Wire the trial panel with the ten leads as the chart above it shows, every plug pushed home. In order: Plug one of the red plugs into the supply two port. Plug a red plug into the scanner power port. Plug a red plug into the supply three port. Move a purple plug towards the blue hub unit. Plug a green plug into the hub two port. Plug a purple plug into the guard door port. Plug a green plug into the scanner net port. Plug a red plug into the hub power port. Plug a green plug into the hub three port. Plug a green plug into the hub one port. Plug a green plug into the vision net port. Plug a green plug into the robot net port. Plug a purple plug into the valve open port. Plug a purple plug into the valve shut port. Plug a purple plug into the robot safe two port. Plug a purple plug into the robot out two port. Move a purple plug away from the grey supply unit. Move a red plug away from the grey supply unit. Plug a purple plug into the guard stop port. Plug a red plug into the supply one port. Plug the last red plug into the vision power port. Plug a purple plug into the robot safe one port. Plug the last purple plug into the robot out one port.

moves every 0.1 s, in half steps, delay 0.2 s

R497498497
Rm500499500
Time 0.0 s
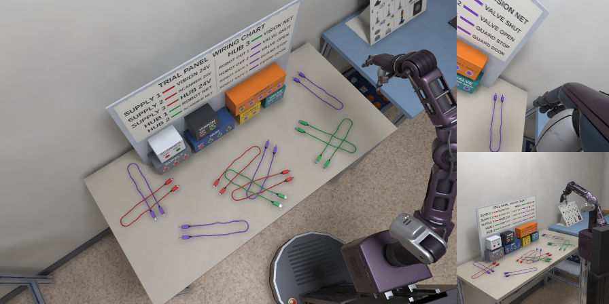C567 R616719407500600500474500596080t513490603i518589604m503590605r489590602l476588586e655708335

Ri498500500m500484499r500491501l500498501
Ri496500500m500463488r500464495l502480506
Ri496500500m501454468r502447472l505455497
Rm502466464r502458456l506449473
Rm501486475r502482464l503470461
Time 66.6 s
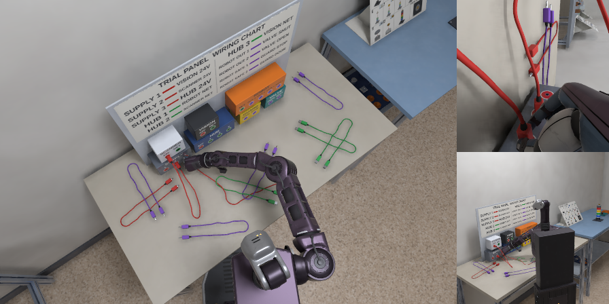C567 R455821373459567562418503443003t513527604i514549605m505537553r492536547l481535543e543756338

R494500507503496497500t500511497i501491497r500500501
R492500512506490493500t501519493i503483493m500500501r500499501l501500501
R489500515507488491500t502525489i504477489r500500501l501500500
R488500513507490491500i503477489m500501500
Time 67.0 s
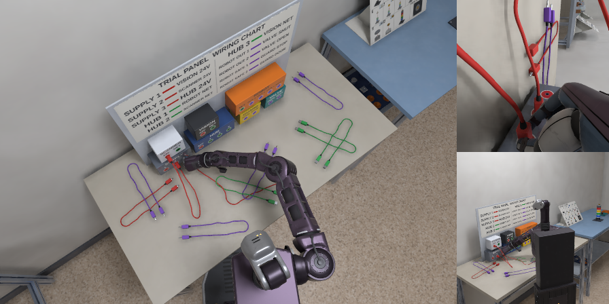C567 R454821374459567562419505442003t513528604i514549605m505537554r492536548l481535543e542756338

R488500513506494493500m500501499r500501499
hold
Ri505476489m500500499
hold
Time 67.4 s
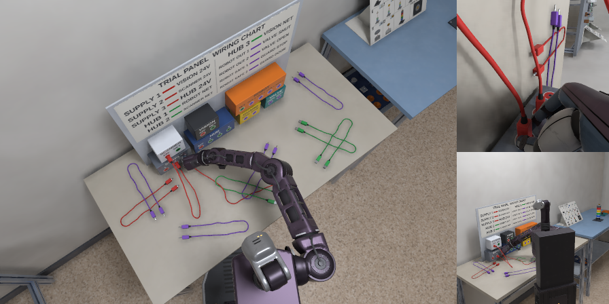C567 R453821375459567562423511437002t515529604i513549605m505538553r492536548l482535543e539755336

hold
R499500503t499512496i502487495
R500500500t500499500i500499500e510504503
R501500497t500498500i500502500
R503500497t500496500i499504500
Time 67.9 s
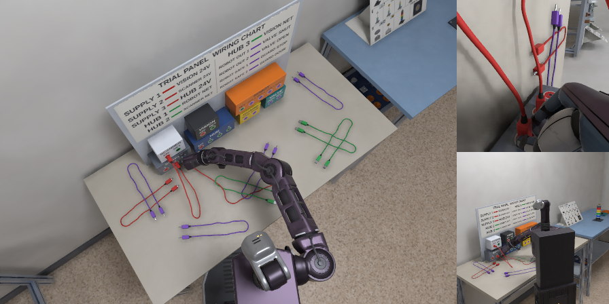C567 R453821375459567562423511437002t515529604i513550605m505538553r492536547l482535543e538755336

R504496494t500492500i500509499m500500502r500500501l500500501
R503488492t499492500i500509499m500497504r500497503l500499503
R507474484t498495500i500505500m500500504r500499503
R514464477m500500505r500499505l500499505
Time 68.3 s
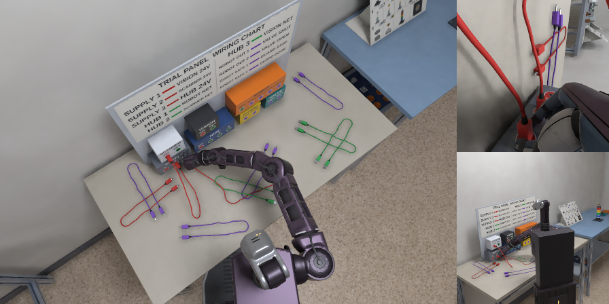C567 R454820374459566562423511437012t515522604i513557605m505538554r492536548l482535544e540754337

R529458471499504503500m500500505r500499504l500499503
R545460473496508506500m500500504r500499504l500499503
R565470484493516514500l500500501
R576484497490522519500m500500502l500500501
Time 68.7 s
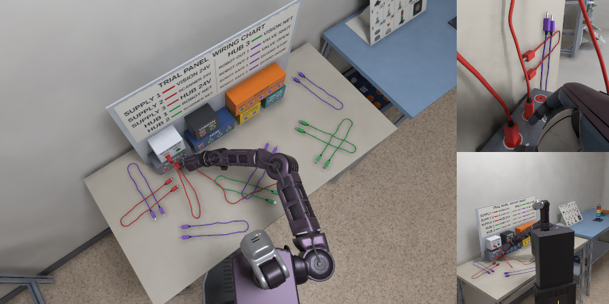C567 R456815371459566563422511438017t513519604i513560605m505537560r492534553l482533548e544747338

R586494504489526520500m500500501
R585498506489528520500
R585500506490530519500
R585500508492532518500
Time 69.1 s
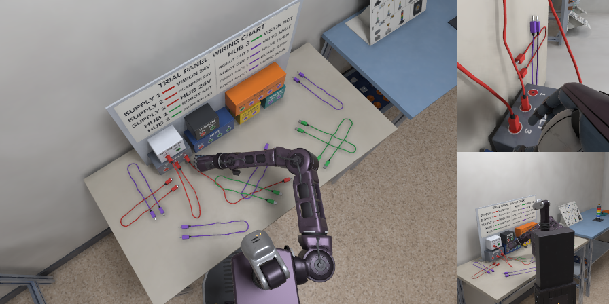C567 R471811370460566564414499449017t513519604i513560605m505537562r492534555l482533550e561745340

R587500508495534515500
R590500509496536512500
R593500510497536510500
R595500511496538506500e570498476
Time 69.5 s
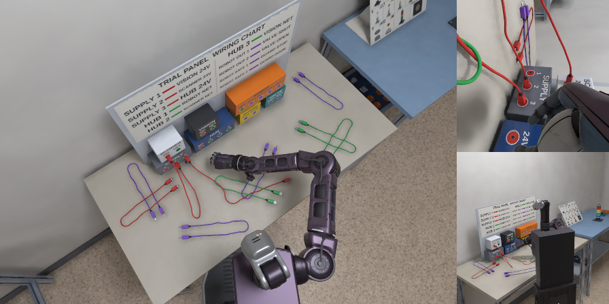C567 R488811372467565568406485469017t513519604i513560605m505537562r492534555l482533550e580750338

R597500510497538503500e561486475
R599500509499540498500e557486475
R601502510500540494500
R601508510500538489500
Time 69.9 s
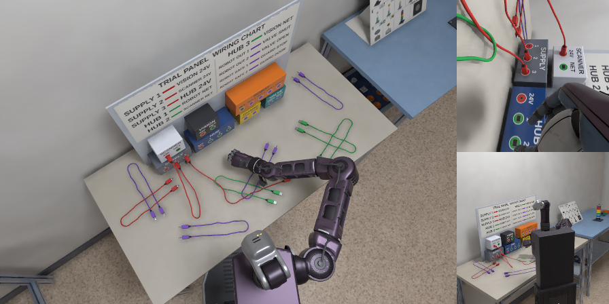C567 R508811375481565573402480494017t513519604i513560605m505537562r492534555l482533550e594751334

R598514512498536486500e543502474
R589520511495536483500e535504479
R582524510492534481500e526504483
R575524508494530481500e520508485
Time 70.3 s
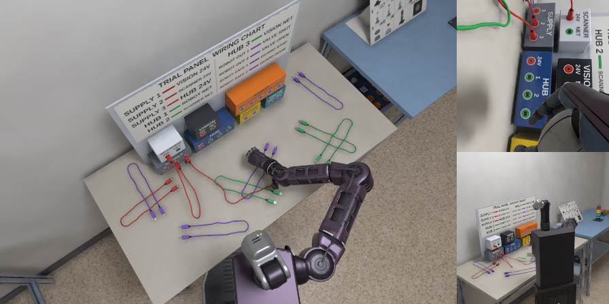C567 R528812377504566575403485519017t513519604i513560605m505537562r492534555l482533550e604750328

R557520507496522484500e513508490
R538514504495516489500e507502495
R519504503e500498500
R504500500
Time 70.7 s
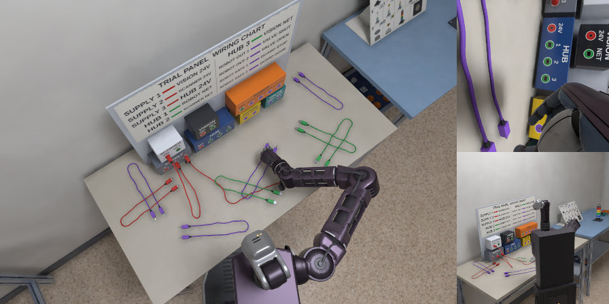C567 R544817379526567569407497538017t513519604i513560605m505537562r492534555l482533550e609751325

hold
hold
hold
R500508504t500504500i500495500
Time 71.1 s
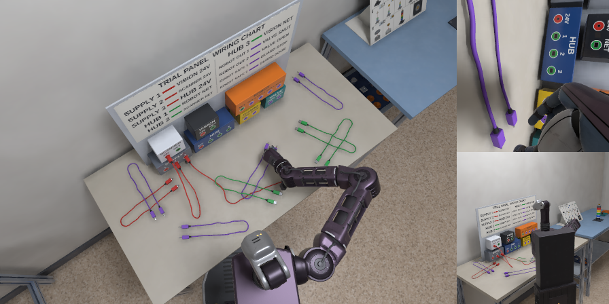C567 R547818380530567567409500541017t513519604i513560605m505537562r492534555l482533550e609751325

R505518513502502499500
R510534524t500504500
R512542530i500496499
R510542524t500507499i501492498m500500498r500500498l501500499
R506534515500502500500t499500500i500498500m499500500r499500500l501500500
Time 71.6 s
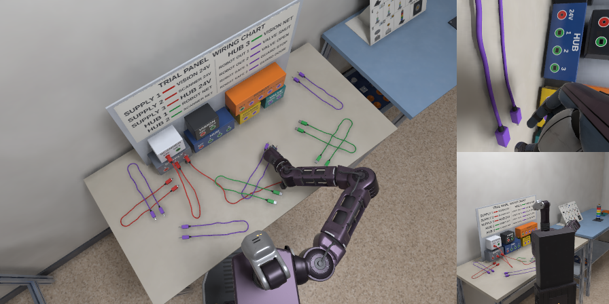C567 R548821382531567568409500542011t513523604i513556605m505537562r492534555l482533550e608753325

R502524506t500504499i500496499m500500499r500500499l500500499
R501514502t500498501i500504501m500500501r500500501l500500501
R499506498t500498501i500504501m500500501
Ri499505501
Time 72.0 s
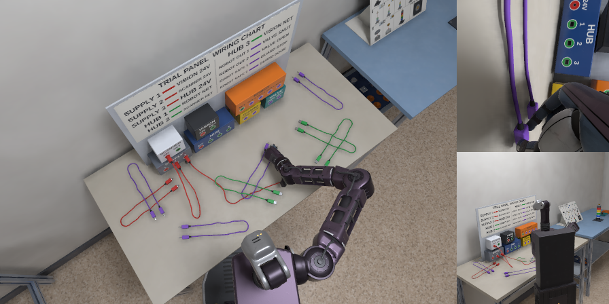C567 R549828386532567567410500543005t513526604i513551605m505537561r492534554l482533549e607758326

Ri499502500
Rt500506500i500495500
hold
Rt500506500i501495500
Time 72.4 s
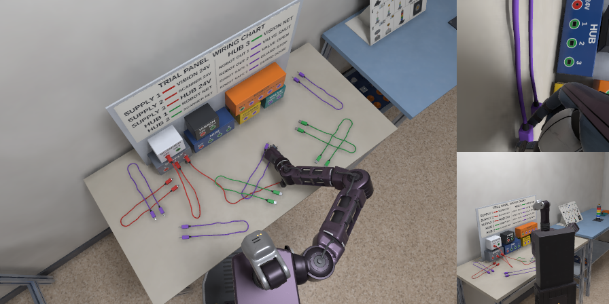C567 R549829386532567567410500543009t513524605i513555605m505537562r492534555l482533550e607759326

Rt500502499
Rt501506498i501493498m500500499l500500499
Rt501511496i502489496m500500497r500500498l500500498
Rt501513496i502487495l501500498
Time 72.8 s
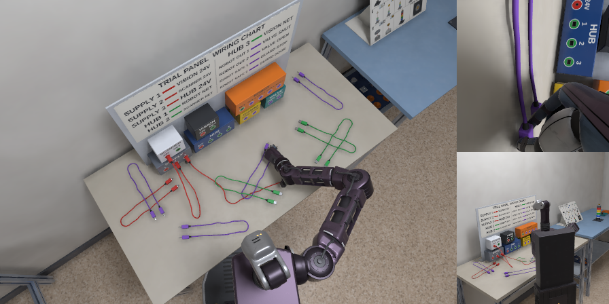C567 R549829386532567567410500543004t513528605i513552606m505537562r492534555l482533550e607759326

Rm500500497r500500497l501500498
Ri501489496m500500497l501500498
Rr500500498
Rm500500497r500500498l500500498
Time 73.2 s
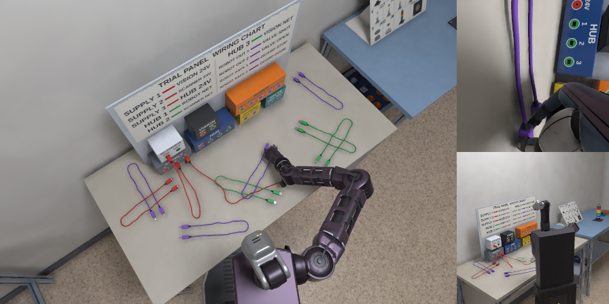C567 R549829386532567567410500543002t513528605i513550605m505537558r492534552l483533547e607759326

hold
R497496499m500500498r500500498l500500498
R497490499m500500498r500500498
R492480501500496500500
R483468505500490500500
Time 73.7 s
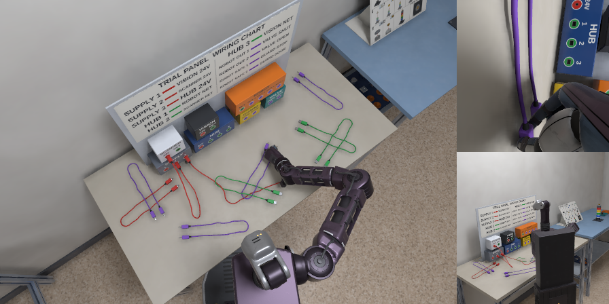C567 R549829386532567567410500543002t513529605i513550605m505537555r492533550l482533545e607759326

R467458509500480500500t502512496m500501498r500501499l500501499
R450452514500472500500
R438452517500466500500e475456519
R430452520500462500500
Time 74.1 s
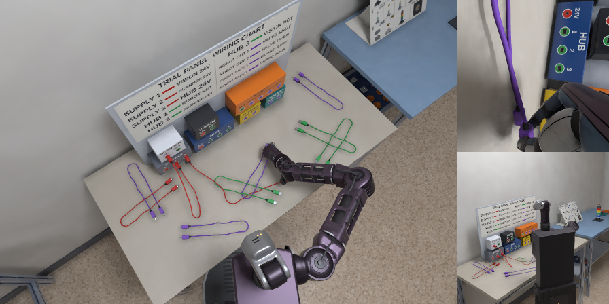C567 R545823388526567570406500535002t513529605i513550605m505538553r492534548l482533544e607755327

R426454515500460500500r499501499l500501499
R425464507500460500500
R421472498500460500500
R416484489500462500500
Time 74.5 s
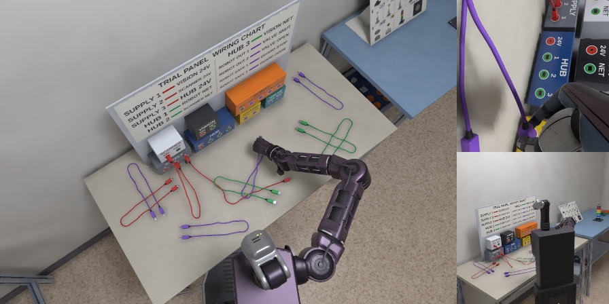C567 R529813391505567574400500507003t513529604i513550605m505538552r491535547l482535543e599746331

R413490482500462500500
R411494478500460500500
R416500474500460500500
R419510470501462502500
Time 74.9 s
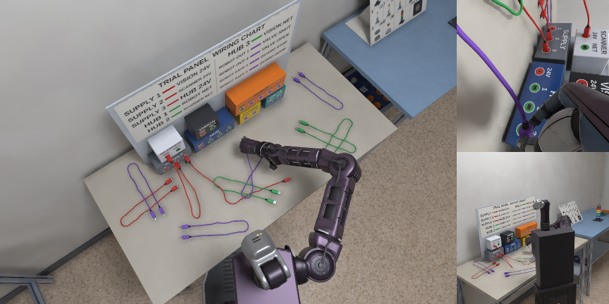C567 R514811389488567573401500484003t513529604i513550605m505538552r491535547l482535543e592744334

R425522466501462502500
R428532462500462500500
R435536462500464500500
R442538463500468500500
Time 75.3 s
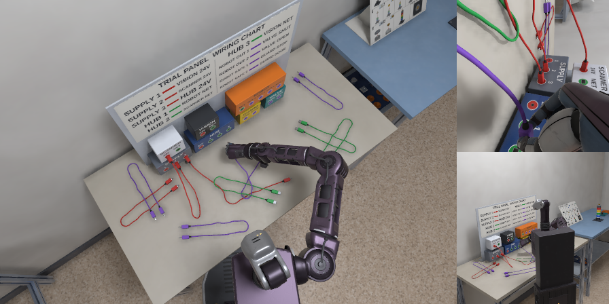C567 R498814383469567568409500459003t513529604i513550605m505538552r491535547l482535543e583747338

R456538472500476500500
R473538481500486500500
R485538489500492500500
R493536494
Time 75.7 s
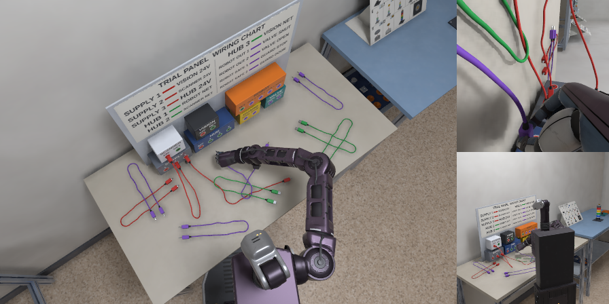C567 R488822376456567560419500441003t513529604i513550605m505538552r491535547l482535543e574756339

R499528498
R499520498
R499512498
hold
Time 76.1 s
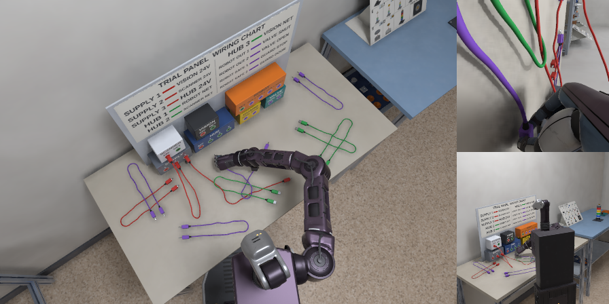C567 R487828376455567559420500440003t513529604i513550605m505538552r491535547l482535543e573760339

hold
hold
Rt500506498i501494498
Rt500501500i500499500
Rt500498500i500502500
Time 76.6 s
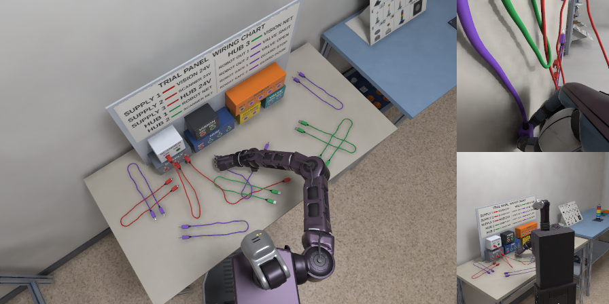C567 R487829376455567559420500440003t513529604i513550605m505538552r491535547l482535543e573762339

Rt501496500i500504500
Rt501491500i500509500m500500502r500500501l500500501
Rt500492500m500497504l501498502
Rt499495500i499504500m500499505r500499505l500499504
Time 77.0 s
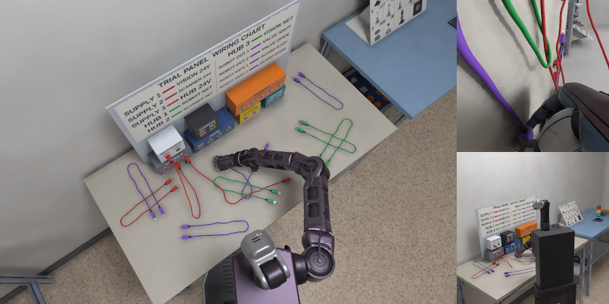C567 R487829376455567559420500440010t513524605i513556605m505538553r491535547l482535543e573762339

Ri500501500m500500505r500499504l500499503
Rm500500505
Rm500500502r500500502l500500501
R499496498m500500502l501500501
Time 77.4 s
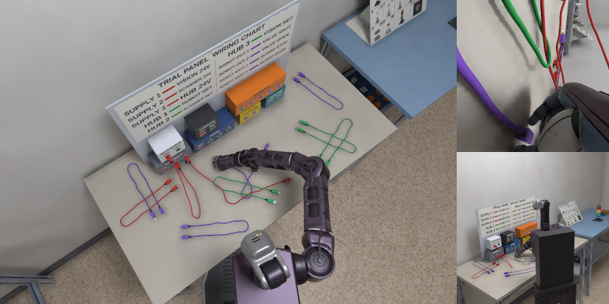C567 R487829376455567559420500440017t513519605i513560606m505536560r491534552l481533547e573762339

R499492498m500500502r500500502l501500501
R500480496r500500502l501500501
R503464490l500500501
R510448481r500500502l500500501
R515434474r500500501l500500501
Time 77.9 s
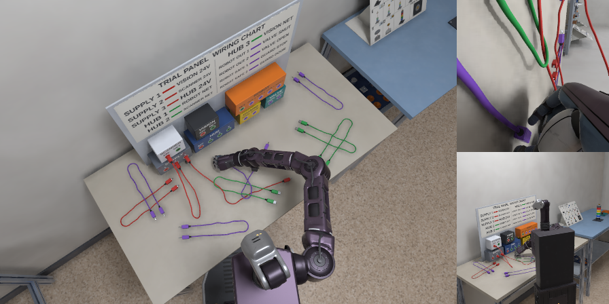C567 R487827376455567559420500440017t512518605i513560606m505536562r491534554l482533548e574759339

R517436474l500500501
R514450477
R508472484500500500500
R501486493
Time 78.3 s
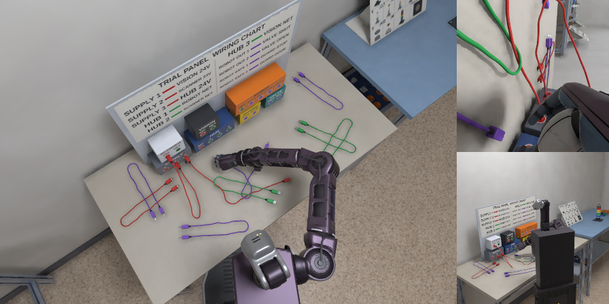C567 R490815372455567560420500440017t512518605i513560606m505536562r491534555l482533549e579748339

hold
hold
hold
R498500496 B500500499
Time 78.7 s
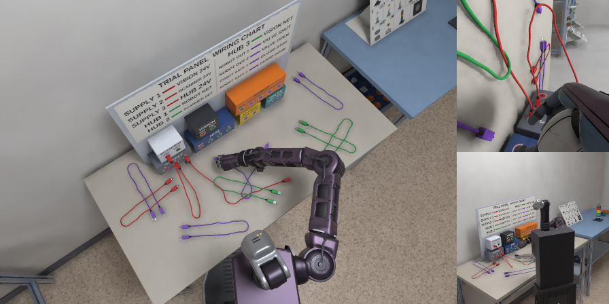C567 R491812371455567560420500440017t512518605i513560606m505536562r491534555l482533550e580746338

B500500492
B500500480
B500500464
B500501450
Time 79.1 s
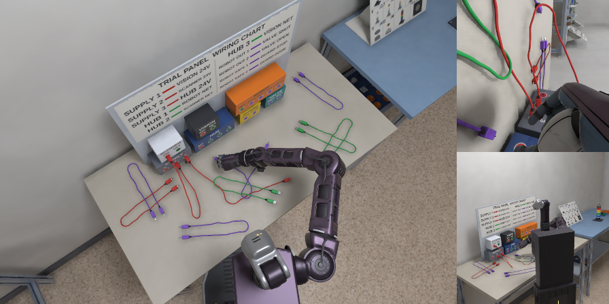C567 R493813371456567560419500441017t512518605i513560606m505536562r491534555l482533550e581746338

B499501439
B499501431
B500500426
B500501423
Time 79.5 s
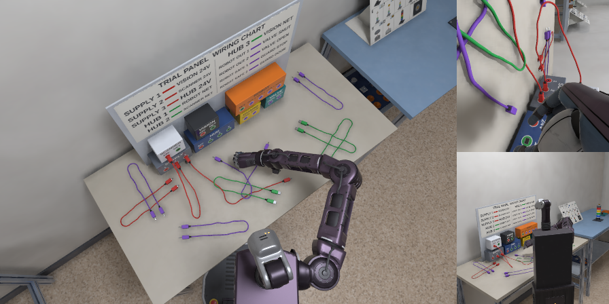C567 R513813374466567566411500454017t512518605i513560606m505536562r491534555l482533550e593746329

B500501426
B499501431
B499500439
B500500450
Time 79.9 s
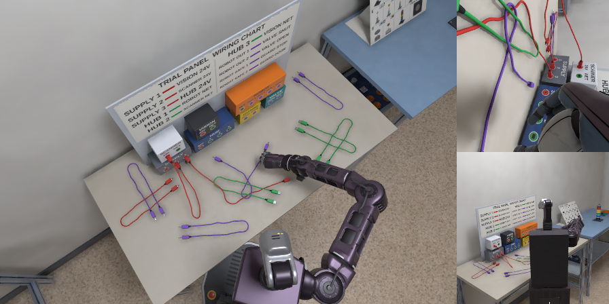C567 R544813373482567572403500477017t512518605i513560606m505536562r491534555l482533550e613747308

B500500463
B500501478
hold
hold
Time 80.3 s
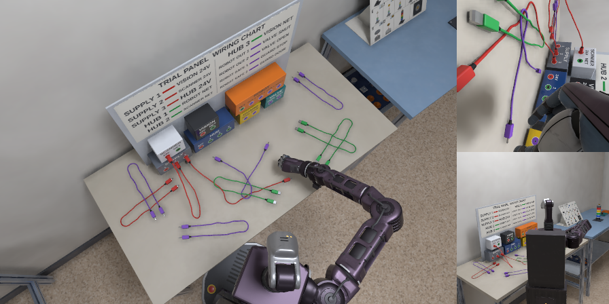C567 R559813369490567574401500487017t512518605i513560606m505536562r491534555l482533550e620747298

hold
hold
R497498497497504503500
R495496493493510505500
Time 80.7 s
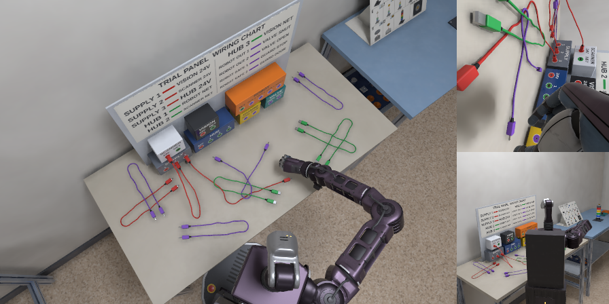C567 R559813369491567574401500488017t512518605i513560606m505536562r491534555l482533550e620747297

R495496487489518509500
R493494483486526512500
R492492481483530516500
R492490480481532516500
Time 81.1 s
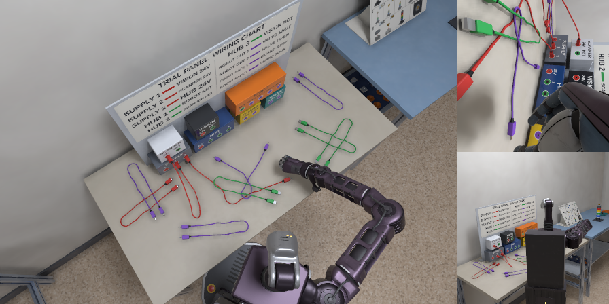C567 R559812368494570571400495496017t512518605i513560606m505536562r491534555l482533550e621746297

R494492479481532516500
R494494479482532518500
R494494479482532518500
R494494479482532518500
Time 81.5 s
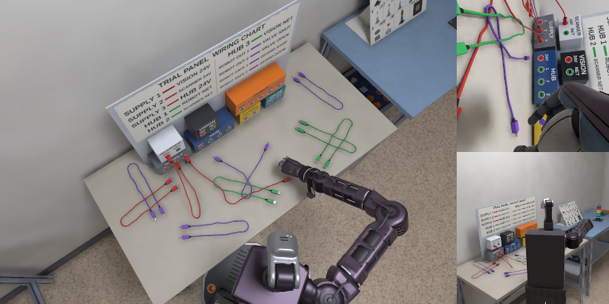C567 R558811364500579562403485519017t512518605i513560606m505536562r491534555l482533550e622744295

R494496479482534518500
R492498480482534518500
R492498480482532518500
R494498479482532520500
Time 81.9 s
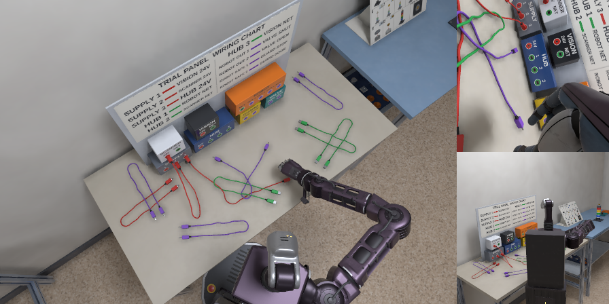C567 R557810359502587550414476545017t512518605i513560606m505536562r491534555l482533550e624746293

R495498478484534519500
R495498478484534519500
R494498479482532520500
R494500479482532520500e504516494
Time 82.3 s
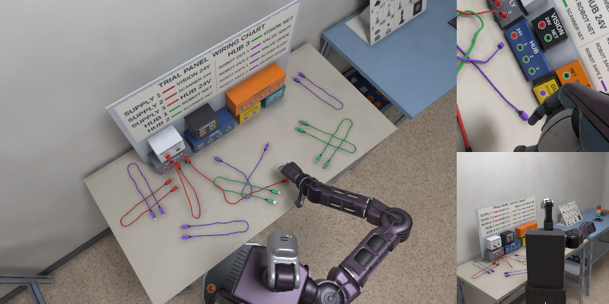C567 R557810355501592540428473563017t512518605i513560606m505536562r491534555l482533550e626749291

R494498479484532519500
R495498478484534519500
R495500478484534519500
R495500478482532520500
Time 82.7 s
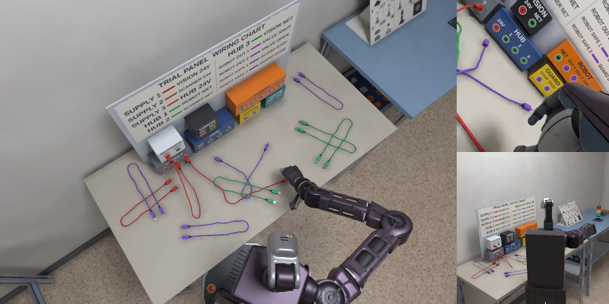C567 R556810350495596528451473583017t512518605i513560606m505536562r491534555l482533550e627754289

R494502481485532521500
R497504482485532521500
R497510482485534521500e502522495
R497512482485534521500
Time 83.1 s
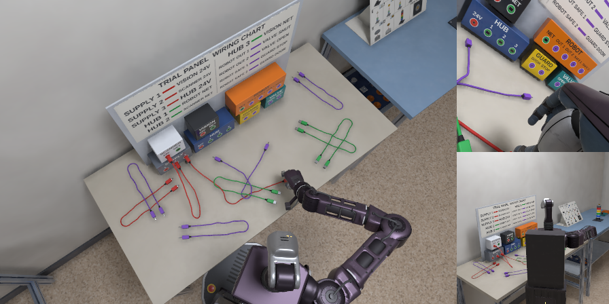C567 R555811346486597520474477594017t512518605i513560606m505536562r491534555l482533550e628759287

R495514483488532522500
R495514483488532522500
R497516482485532521500
R498514484485532521500
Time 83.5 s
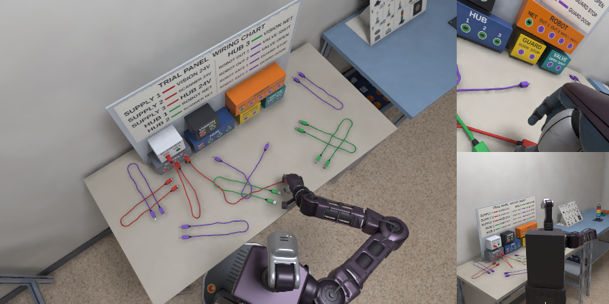C567 R555813342475596515499484599017t512518605i513560606m505536562r491534555l482533550e628765286

R498514484485532521500
R498514484487530521500
R497512486491524515500
R496508491494516511500
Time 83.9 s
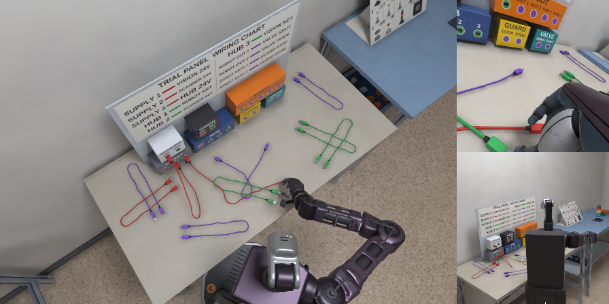C567 R555816339464593511521496598017t512518605i513560606m505536562r491534555l482533550e628771284

hold
hold
hold
R490510502500500500500
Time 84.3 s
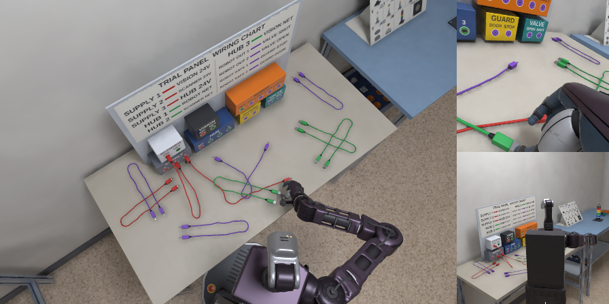C567 R554817338460591512528500596017t512518605i513560606m505536562r491534555l482533550e627773283

R481520506e488508513
R469534508501500502500
R464540513502498504500
R469544508502498504500
R481536506
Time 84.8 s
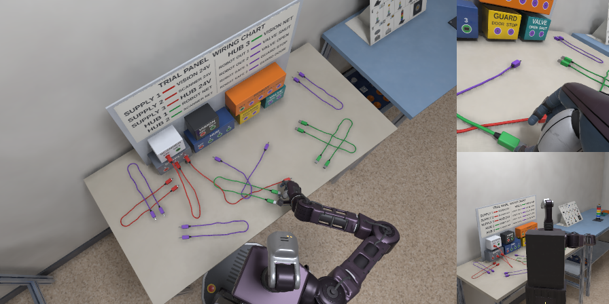C567 R551820339460591512528500596017t512518605i513560606m505536562r491534555l482533550e625775286

R490526502
R496516500
R497508499
hold
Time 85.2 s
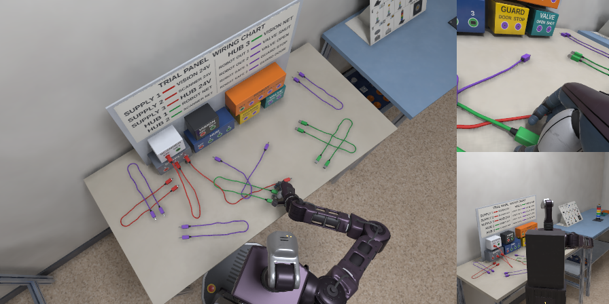C567 R547828340458590512527500596017t512518605i513560606m505536562r491534555l482533550e621781286

hold
Rt500506500i500494500
hold
Rt500506500i500494500
Rt500505500i500494500
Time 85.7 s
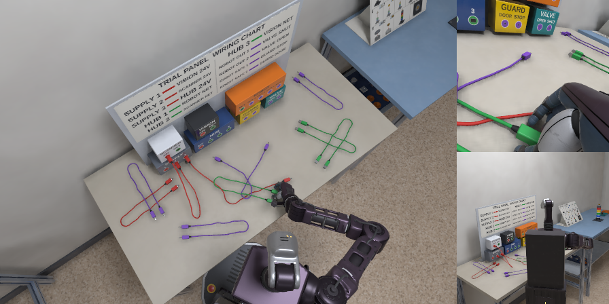C567 R547829340458590512528500596015t512520605i513559606m505536562r491534555l482533550e621781286

Rt500505500i500494500
Rt500505500i501493500
Rt500502499i500497499
Rt500506497i501493497r500500499
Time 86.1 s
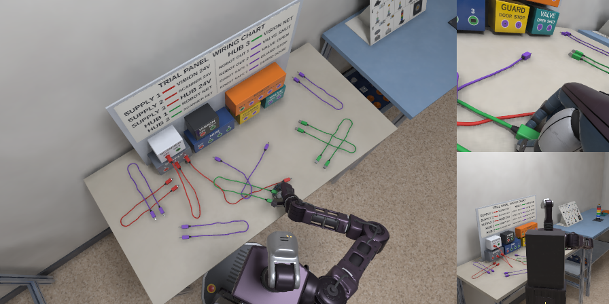C567 R547829340458590512528500596004t513527605i513551606m505536562r491534555l482533550e621781286

Rt501511496i502489496m500500498r500500497l501500498
Rt501513496i502488496m500500497
Ri502488496
Rm500500497r500500498l501500498
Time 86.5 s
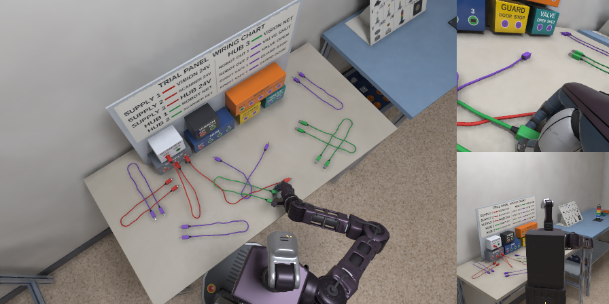C567 R547829340458590512528500596003t513527604i513549606m505536561r492534554l482533548e621781286

Rr500500498
hold
Rt502512496m500500497r500500498l500500498
hold
R498496501500496500500t501510497i501490496r500500498l500500498
